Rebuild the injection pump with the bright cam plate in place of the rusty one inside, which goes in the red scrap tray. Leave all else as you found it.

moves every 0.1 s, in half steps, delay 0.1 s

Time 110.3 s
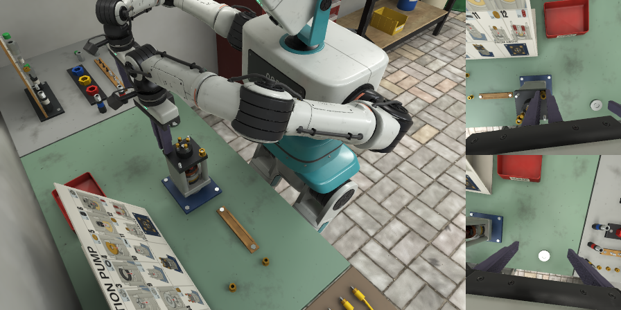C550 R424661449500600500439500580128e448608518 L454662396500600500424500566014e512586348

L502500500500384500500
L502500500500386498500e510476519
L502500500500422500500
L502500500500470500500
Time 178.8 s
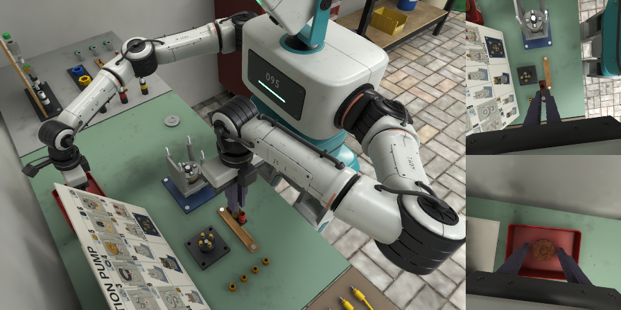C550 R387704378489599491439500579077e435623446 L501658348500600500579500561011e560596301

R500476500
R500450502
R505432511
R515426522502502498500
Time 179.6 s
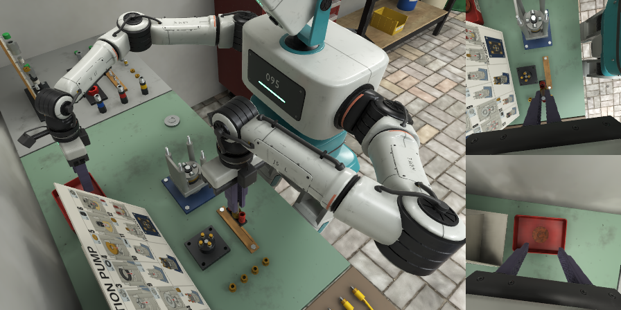C550 R393684388490599493441500581077e432610461 L501658348500600500579500561011e560596301

R565480607503506494500
R565486607503506494500
R565492607505504495500
R565498607505504493500
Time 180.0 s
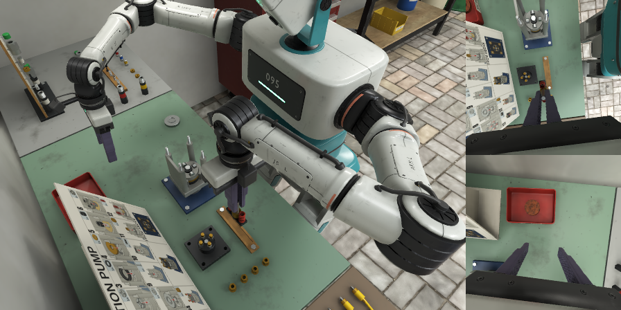C550 R407678411492599494445500583077e433606487 L501658348500600500579500561011e560596301

R566504610505506493500
R566508610503506494500
R565512607503506494500
R565518607505506495500
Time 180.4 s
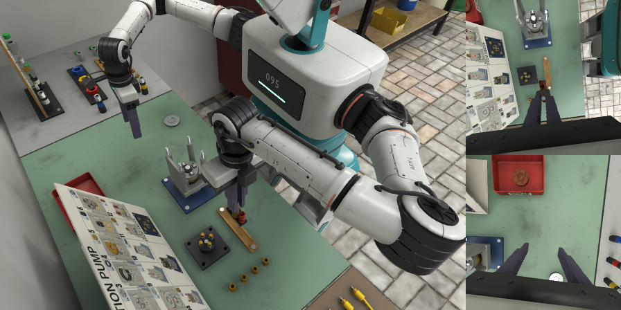C550 R421678434495600496448500585077e442610510 L501658348500600500579500561011e560596301

R563526605505506495500
R561536603503506494500
R557550592503504494500
R547560575503504494500
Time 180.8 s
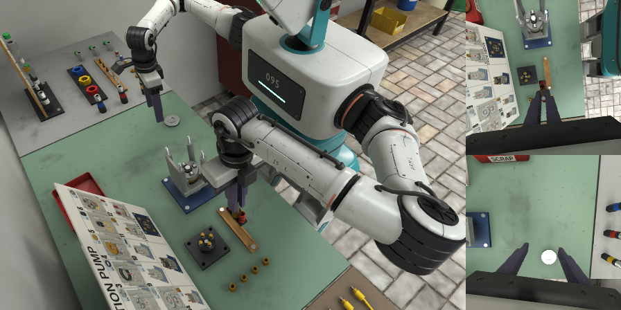C550 R435683457497600498452500588077e458618530 L501658348500600500579500561011e560596301

R529562544
R510554517502502498500e515510506
R501532506
hold
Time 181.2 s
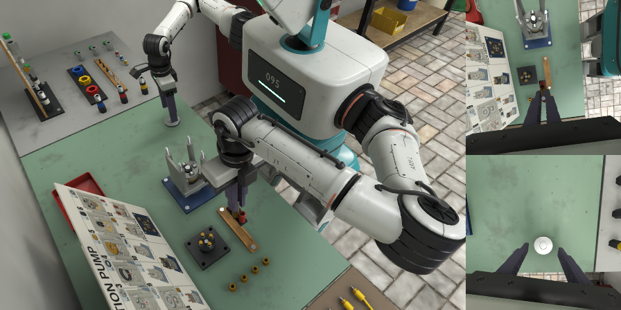C550 R441696468500600499453501589077e468623538 L501658348500600500579500561011e560596301

hold
hold
R500508498
R503518496
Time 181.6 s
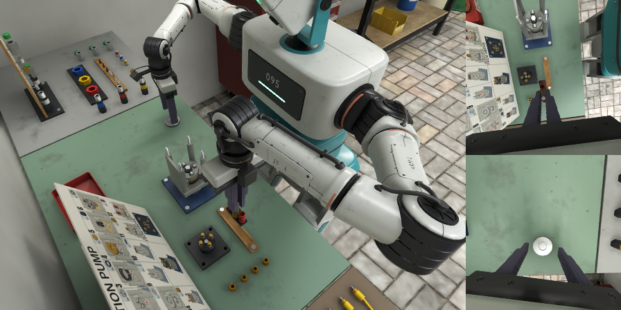C550 R441697468500600500454500589077e469623538 L501658348500600500579500561011e560596301

R502526498
R500528498
R500526500
R500520500
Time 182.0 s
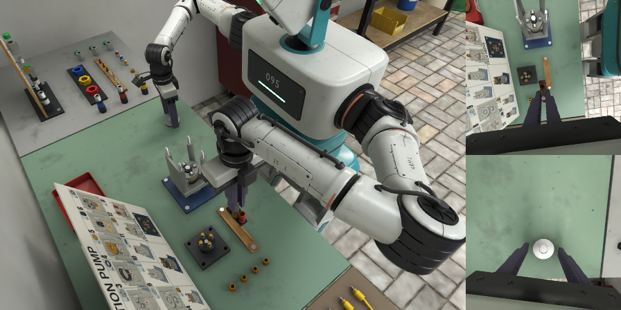C550 R441703467500600500454500589077e467622537 L501658348500600500579500561011e560596301

R500510500
R500504500
hold
hold
R500500500500500500460
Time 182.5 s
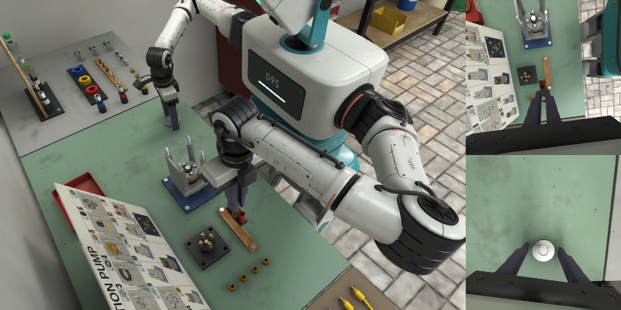C550 R441705467500600500454500589077e467622537 L501658348500600500579500561011e560596301

R500500500500500500460
R500500500500500500460
R502500500500500500460
R502500500500500500490
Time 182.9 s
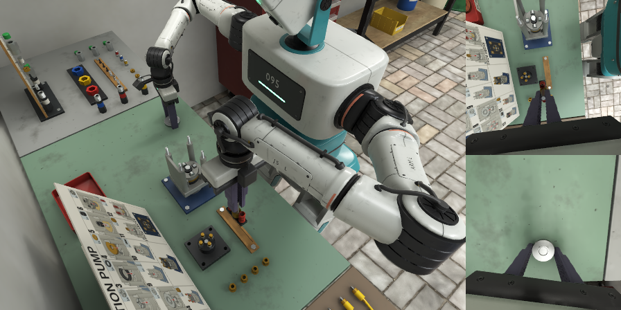C550 R441705467500600500454500589057e467622537 L501658348500600500579500561011e560596301

R500500500500500500490
R500496500500500500490
R501474496
R504448488500498500500
R511424465500496500500
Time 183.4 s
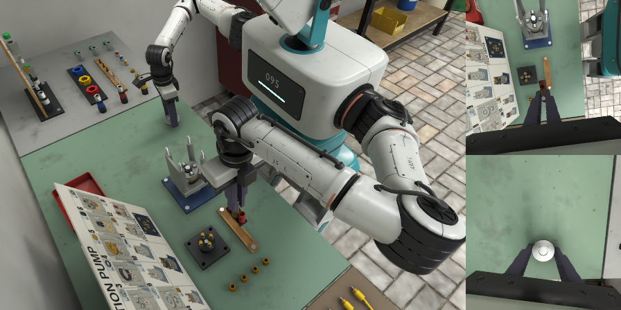C550 R442702467500600500454500589057e467622537 L501658348500600500579500561011e560596301

R518408440500494500500
R524408420500494500500
R530414411500494498500
R533420405500494498500e421440411
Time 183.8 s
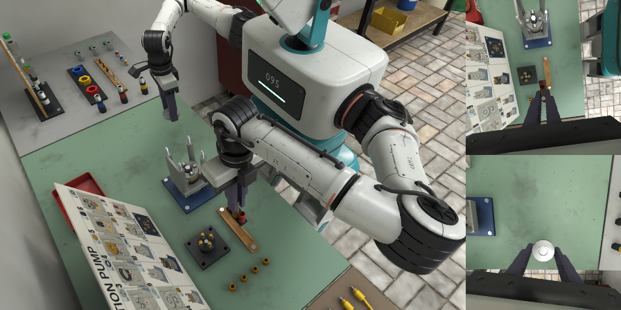C550 R446683453500600500450500587057e457618530 L501658348500600500579500561011e560596301

R531424403500494500500e430432402
R531430399498494500500e443432396
R534432395498492500500e455430393
R534436395498492500500
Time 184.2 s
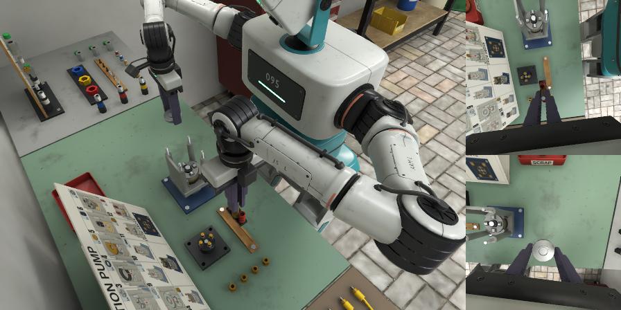C550 R453667432500600501446500584057e442604509 L501658348500600500579500561011e560596301

R536440394498494500500
R537446390498494500500
R537456390498494500500e499456381
R533476403498494500500e507466398
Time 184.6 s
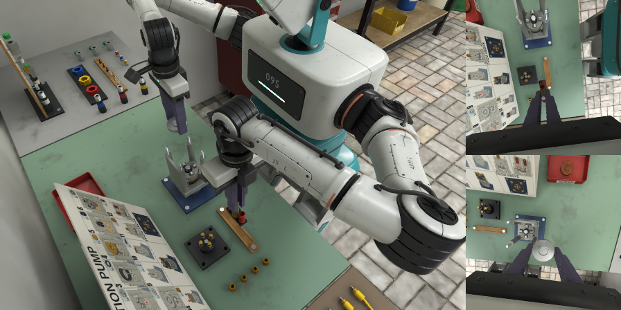C550 R461654408500600501442499581057e437591482 L501658348500600500579500561011e560596301

R524498422498496500500e508484420
R514522453498496500500e502502452
R505536480
R501526496
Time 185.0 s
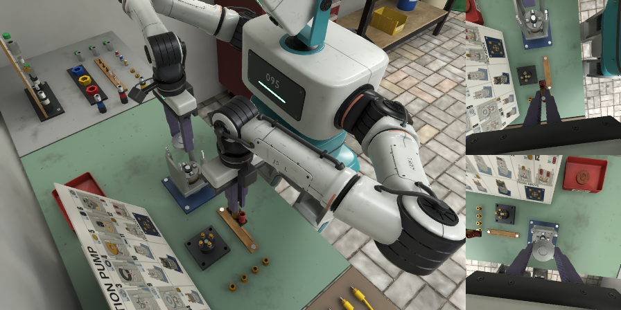C550 R466655394500600501439500579057e438587464 L501658348500600500579500561011e560596301

hold
hold
hold
R498508500
R498518500
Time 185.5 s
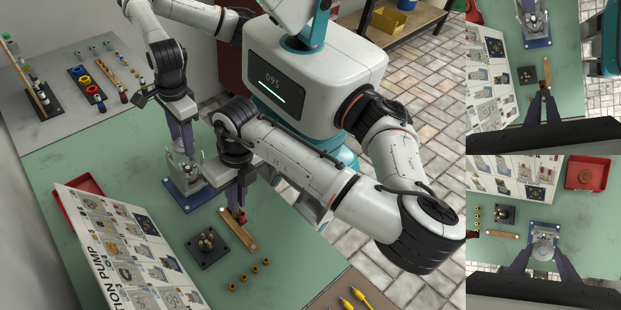C550 R466658394500600500439500579057e437589464 L501658348500600500579500561011e560596301

R500532500
R500544500
R500558500
R500566500
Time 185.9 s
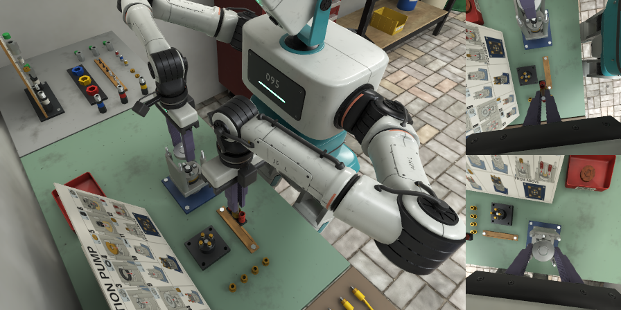C550 R466665394500600500439500579057e436592463 L501658348500600500579500561011e560596301

R500562500e493522493
R500548502
R500534500
R500524500
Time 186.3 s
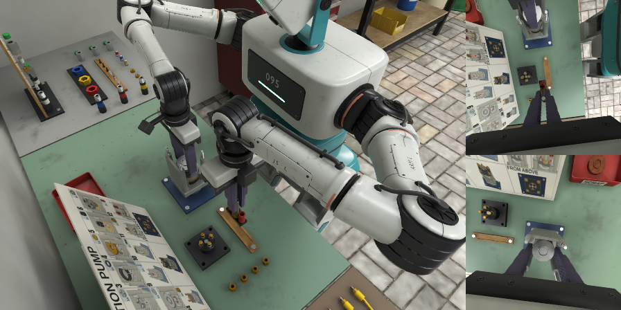C550 R466678394500600500439500579057e435597461 L501658348500600500579500561011e560596301

hold
R500502500
hold
hold
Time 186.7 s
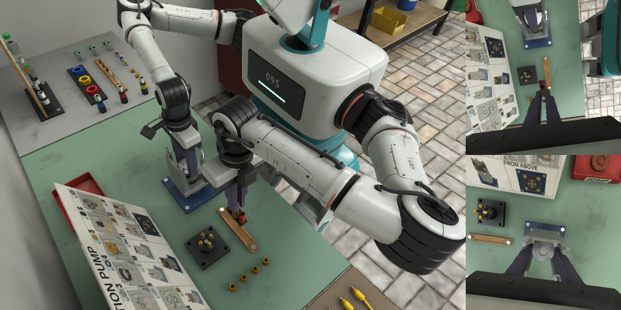C550 R466681394500600500439500579057e434599461 L501658348500600500579500561011e560596301

hold
R500502500500500500520
hold
hold
hold
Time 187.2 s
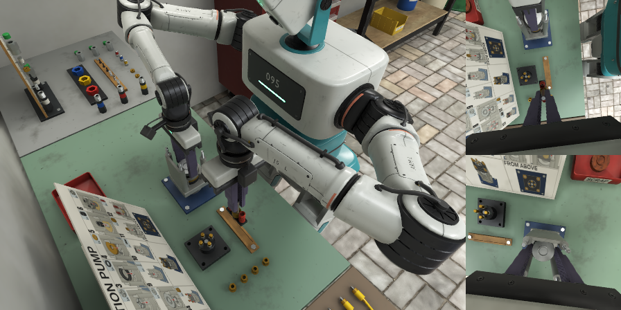C550 R466681394500600500439500579058e434599461 L501658348500600500579500561011e560596301

hold
hold
R500486502 L492496511
R499464504 L476492531
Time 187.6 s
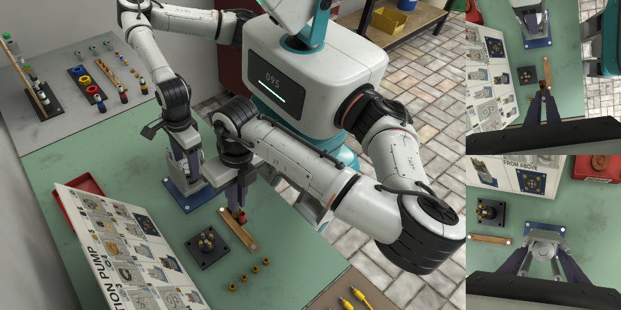C550 R466681394500600500439500579077e434599460 L501658348500600500579500561011e560596301

R488446517 L456488557
R471436541 L439484581e409472549
R451442564 L427482595e401470564
R437454583 L422482601e402476574
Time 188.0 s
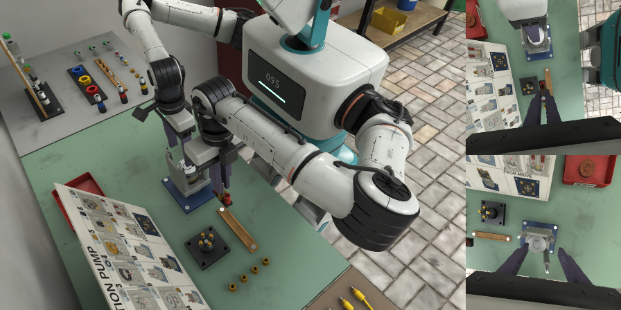C550 R461669400500600500439500579077e435595467 L491655362501600500579500561011e546592307

R429468594 L422488601e407484581
R429478600 L424496601e412490587
R426484601 L429510594e424500585
R425488599 L439526581e438512575
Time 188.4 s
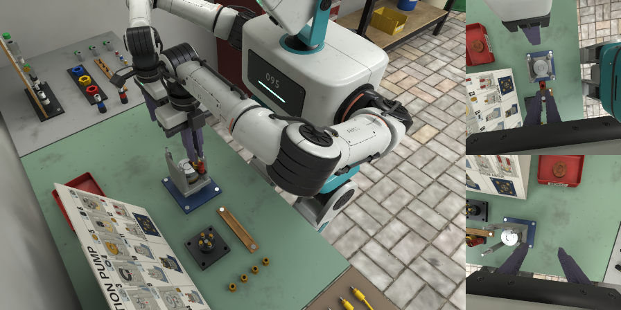C550 R446663420500600499439501579077e437598492 L474653384501600500579500561011e525588325

R425492599 L456538557e455520553
R427494597 L476546529e475522523
R434496586 L491540507e489518505
R449498566 L498518500
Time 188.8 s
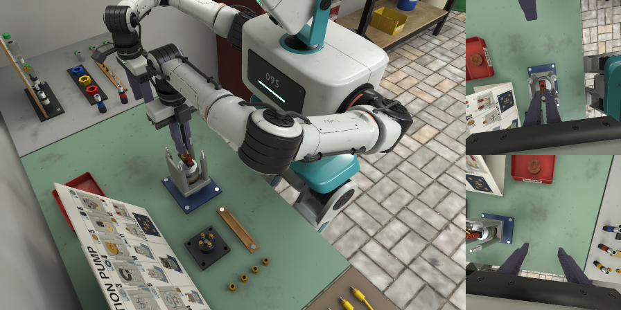C550 R430661441501600499439501579077e444605513 L466662394500600500579500561011e515592337

R468498542
R486498516
R496500503
hold
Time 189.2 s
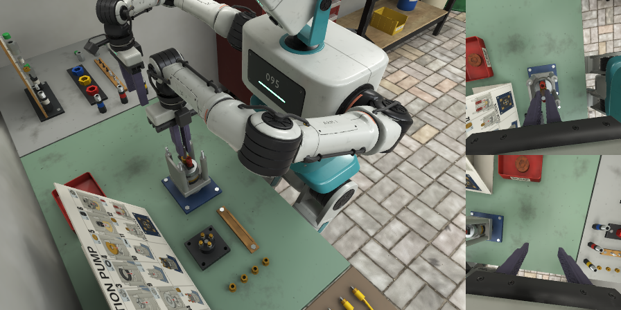C550 R424660449500600499439501579077e448608519 L466663394500600500579500561011e514593337

hold
L500500500
L502502498
L502504498
L500506500
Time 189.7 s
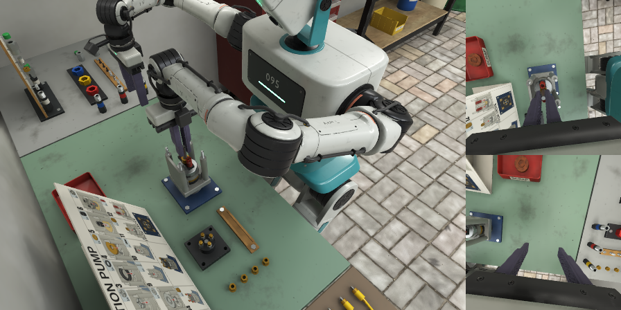C550 R424660449500600500439500579077e448608518 L466664394500600500579500561011e514593336

L500508500
L500508500
L500508500
L500508500
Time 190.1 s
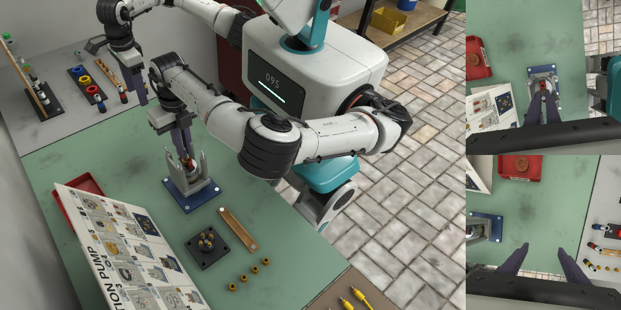C550 R424661449500600500439500579077e448608518 L466666394500600500579500561011e514594336

hold
L500504500
hold
hold
L500500500
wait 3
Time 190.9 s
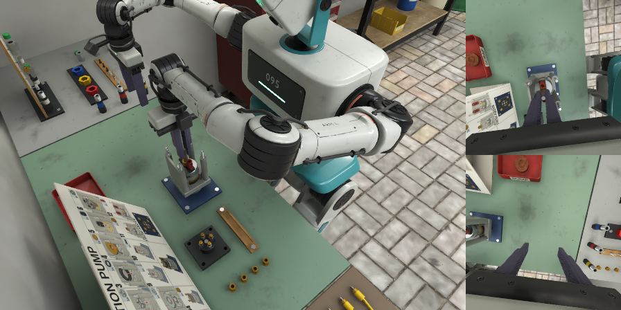C550 R424660449500600500439500579077e448608518 L466666394500600500579500561011e514595336

L500498500
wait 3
L500500500500500500540
L500500500500500500540
L500500500500500500540
L500500500500500500540
L500500500500500500540
L500500500500500500540
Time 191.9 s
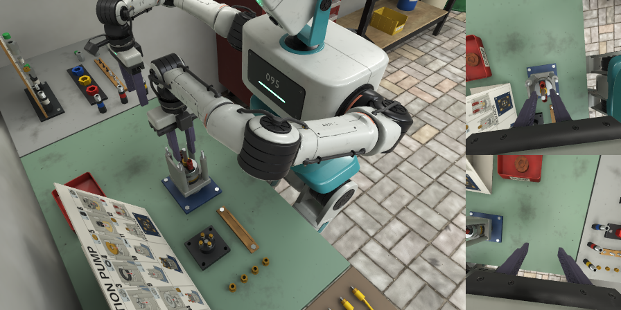C550 R424660449500600500439500579077e448608518 L466666394500600500579500561045e514595336

L500500500500500500540
L500500500500500500540
L500500500500500500525
hold
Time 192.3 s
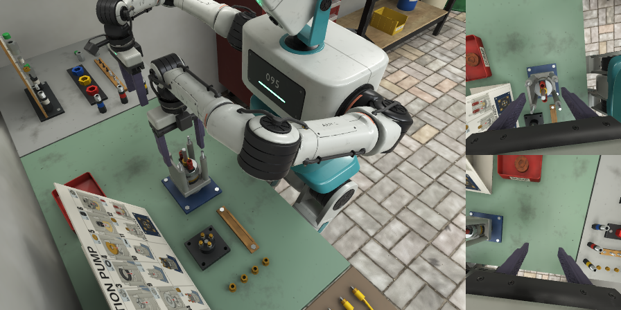C550 R424660449500600500439500579077e448608518 L466666394500600500579500561101e514595336

L500496500
L501478496
L504458488
L511452463
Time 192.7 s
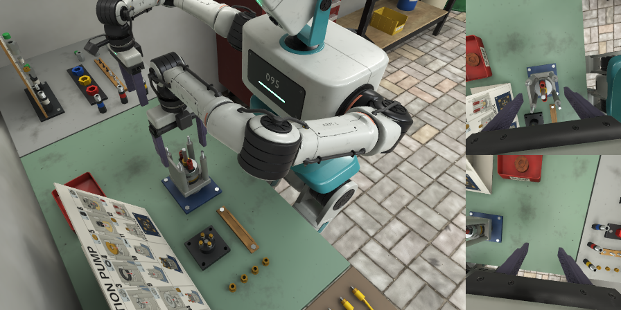C550 R424661449500600500439500579077e448608518 L466664394500600500579500561108e514594336

L521460434
L528480407e553492434
L532502391e562506423
L535526386e567520422
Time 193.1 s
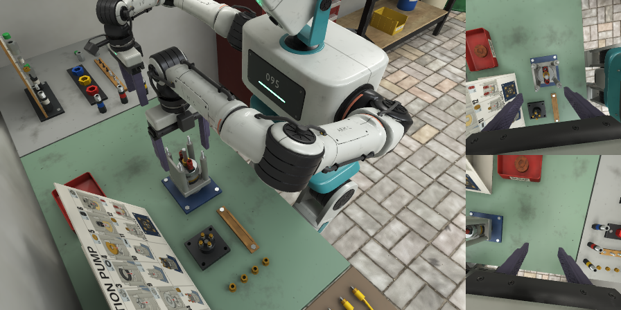C550 R424661449500600500439500579077e448608518 L470656380500600500579500561108e523591326

L533544389e566528430
L532560397
L528574409
L522590426
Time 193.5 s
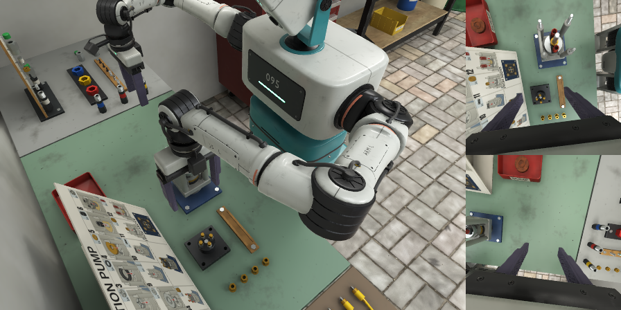C550 R424661449500600500439500579077e448608519 L477665357500600501579500561108e537597310

L515596446
L508584471e510538487
L503562490e501520496
L500532498e498508500
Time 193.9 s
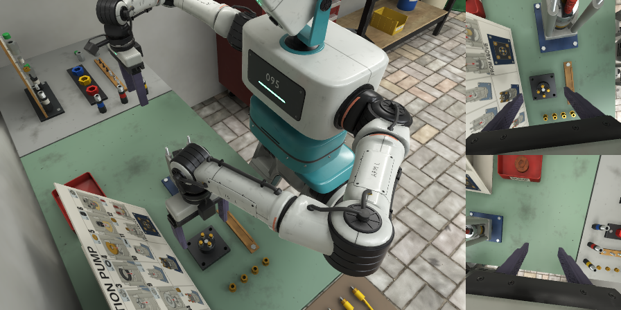C550 R424660449500600500439500579077e448608519 L481684344500600501579500561108e544608304

L500508500e498506500
hold
hold
L502508500
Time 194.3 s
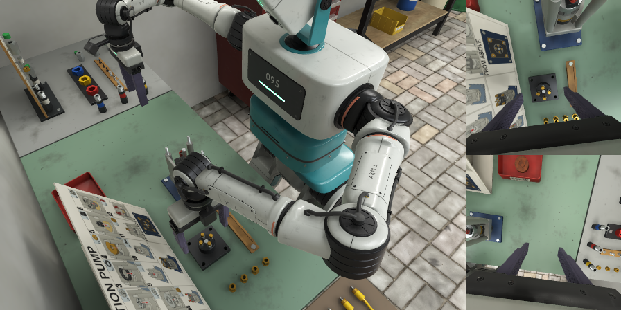C550 R424660449500600500439500579077e448608518 L481688344500600500579500561108e544609304

L502518498
L502532498
L500542498
L500552500
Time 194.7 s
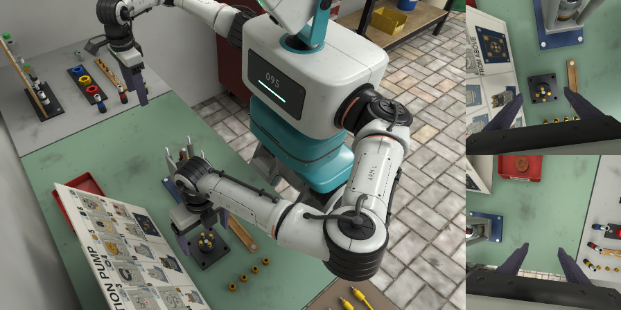C550 R424660449500600500439500579077e448608519 L481692344500600500579500561108e543611304

L500556500
L500546502e489516505
L500530500
L498514500
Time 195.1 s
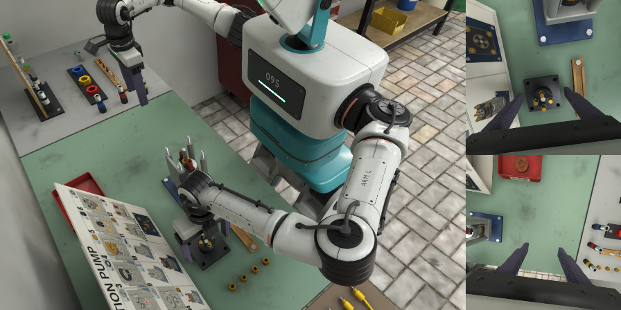C550 R424660449500600500439500579077e448608519 L482703344500600500579500561108e542616304

hold
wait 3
L500500500500500500460
L500500500500500500460
L500500500500500500460
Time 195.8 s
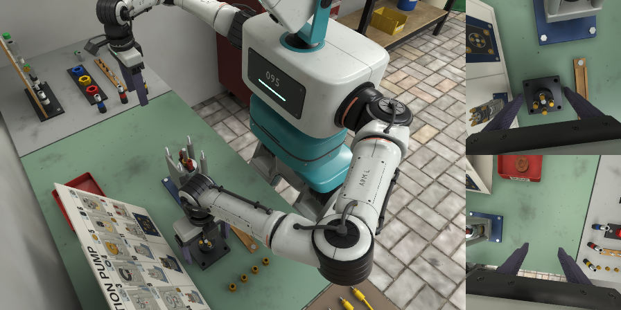C550 R424660449500600500439500579077e448607519 L481705344500600500579500561108e542617304

hold
L500500500500500500460
L500500500500500500490
L500496500500500500490
L500474500500500500490
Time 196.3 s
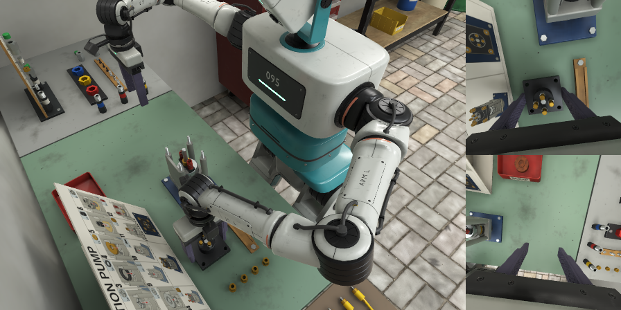C550 R424660449500600500439500579077e448607519 L481705344500600500579500561090e542617304

L500446502
L493410509
L491384519
L490382531e488442515
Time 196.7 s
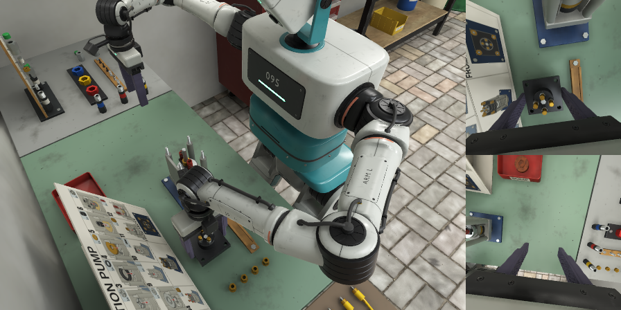C550 R424660448500600500439500579077e448608519 L481696345500600500579499561090e542613304

L486390543e479442521
L483400552e470450528
L480404562e465454534
L481414570e460454541
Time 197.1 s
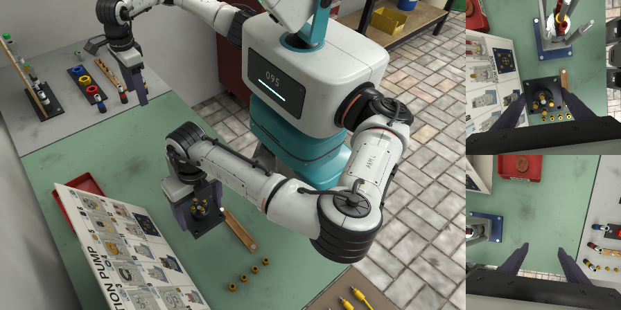C550 R424660448500600500439500579077e448607519 L478673353500600500579500561090e538601308

L478420576e457454549
L476426580e454458557
L473434585e454462563
L472448591e451470568
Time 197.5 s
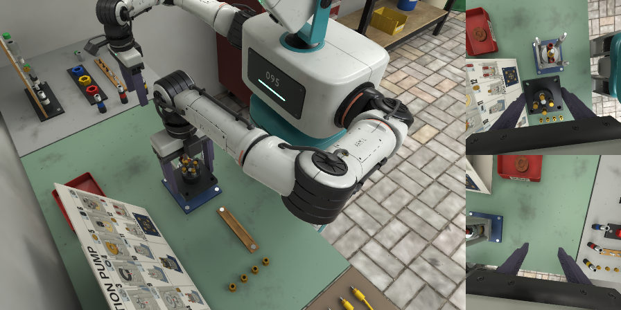C550 R424661449500600500439500579077e448608519 L474657369500600500579500561090e529592318

L471462595e452476572
L475486583e459486565
L479510566e467502548
L489530537e479512525
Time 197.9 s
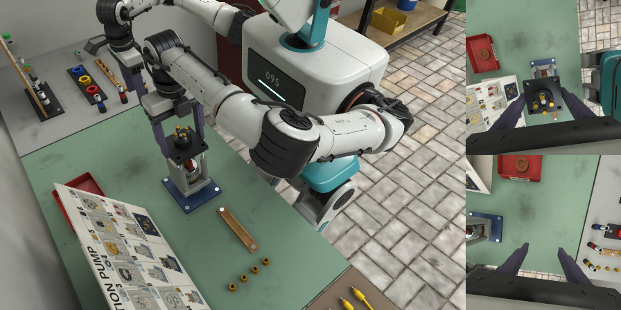C550 R424661449500600500439500579077e448607519 L468650389500600500579500561090e518587334

L496538516e489518505
L500524502e496512497
Le500502498
hold
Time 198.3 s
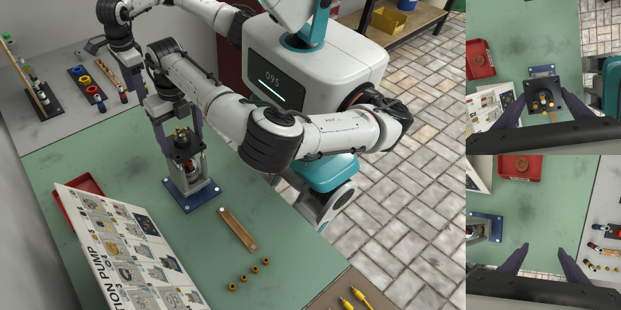C550 R424661448500600500439500579077e448608519 L466658394500600500579500561090e515591337

hold
L502494498
hold
L502496500
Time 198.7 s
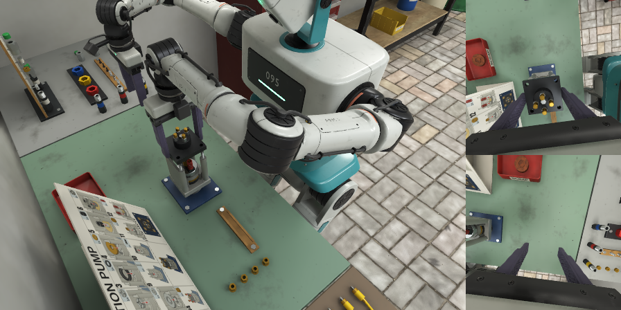C550 R424661449500600500439500579077e448607519 L466658394500600500579500561090e515591337

L500500500
L500504500
L502504500
L502504500
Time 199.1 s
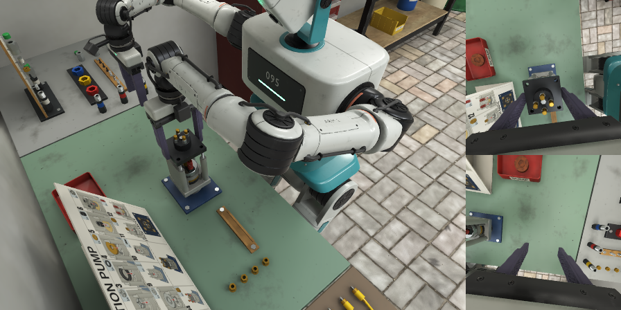C550 R424661449500600500439500579077e448607519 L466660394500600500579500561090e515592336

L500502500
L500504500
L502504500
L502504500
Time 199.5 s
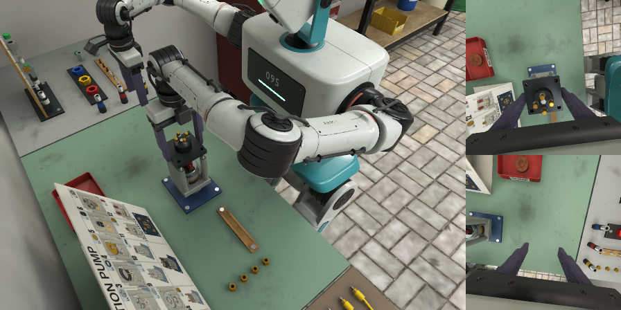C550 R424661449500600500439500579077e448607519 L466662394500600500579500561090e514593336

L500502500
L500504500
L502504500
L502504500
